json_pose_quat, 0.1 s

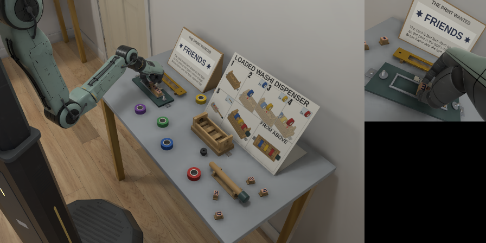R 594 -71 48, 11 15 -98, 84 -54 1, 5, tips 20 40 148, 21 74 150, 8 54 76, -13 51 68. Base. Camera -468 -767 996, 65 32 -69, 45 -89 1
{"arm": {"position": [0.594, -0.071, 0.048], "rotation": [0.041, -0.872, -0.480, -0.085], "gripper": 0.005, "thumb": [0.020, 0.040, 0.148], "index": [0.021, 0.074, 0.150], "middle": [0.008, 0.054, 0.076], "ring": [-0.013, 0.051, 0.068]}, "base": [0.000, 0.000, 0.000]}

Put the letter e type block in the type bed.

{"arm": {"position": [0.594, -0.074, 0.047], "rotation": [0.041, -0.873, -0.479, -0.084], "gripper": 0.000, "thumb": [0.020, 0.049, 0.145], "index": [0.022, 0.064, 0.147]}}
